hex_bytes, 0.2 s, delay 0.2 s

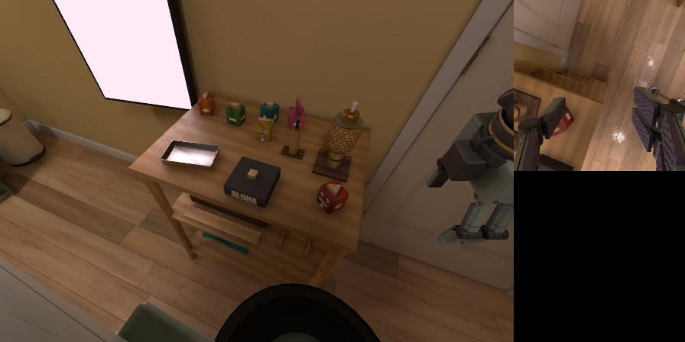R 282 283 177, 19 97 11, -8 13 -99, 78. Base. Camera 504, 0 75 66, 100 0 0

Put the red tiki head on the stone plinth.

7307668D47AE6D5A1D58C800800800
